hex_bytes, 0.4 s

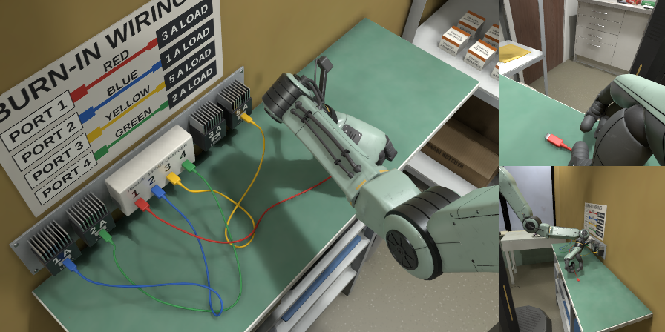R 239 898 660, 25 88 39, 84 0 -54, 6, tips 22 38 129, 24 75 131, 8 52 90, -14 48 80. Base. Camera 928, 0 82 57, 100 0 0

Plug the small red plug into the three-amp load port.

84280D8367E88127F6EA87FF7DC7FF7F18267FF800800800800800800800800800
